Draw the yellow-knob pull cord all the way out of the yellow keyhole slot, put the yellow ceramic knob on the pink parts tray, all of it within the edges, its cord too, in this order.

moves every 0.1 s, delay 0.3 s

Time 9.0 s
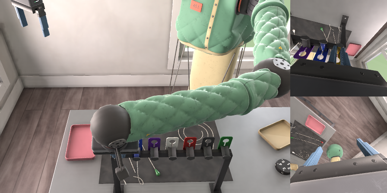C541 R411610466500600500419500559110e414571593 L489652366500594535400501497012e600613409

L501456501497500500500e481477507
L501449503496500500500e483474508
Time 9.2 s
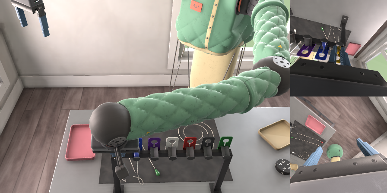C541 R411610466500600500419500559110e414571593 L489649365500594535400501497012e600611409

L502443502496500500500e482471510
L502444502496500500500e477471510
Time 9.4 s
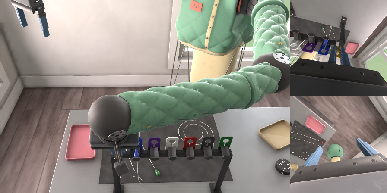C541 R411610466500600500419500559110e414571593 L488640364499594533400500497012e599605410

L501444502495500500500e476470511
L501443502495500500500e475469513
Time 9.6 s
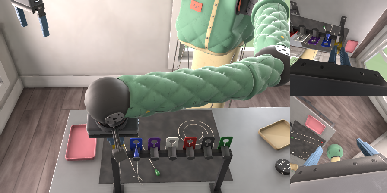C541 R411610466500600500419500559110e414571593 L489629364499596529400500497012e598598410

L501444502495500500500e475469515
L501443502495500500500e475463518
